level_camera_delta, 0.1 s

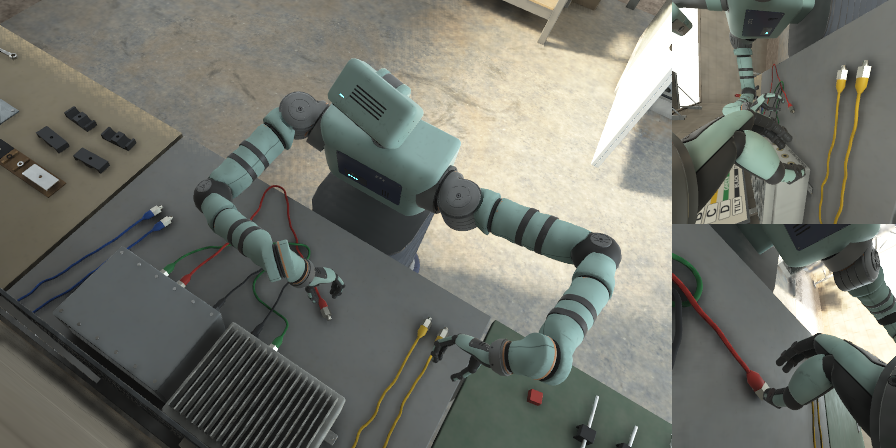R 67 1084 476, 12 95 -27, 92 0 39, 34, tips 13 16 104, 20 63 105, 5 62 105. L 309 974 284, -41 85 -32, 61 0 -80, 34, tips 13 -16 105, 20 -62 106, 5 -63 106. Base. Camera 1141, 7 85 53, 100 -9 0

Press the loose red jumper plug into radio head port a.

R500501500500500500501t500501500i500500500m500500500 L500500500500500500499t500500500i501499500m500499500 B500500500
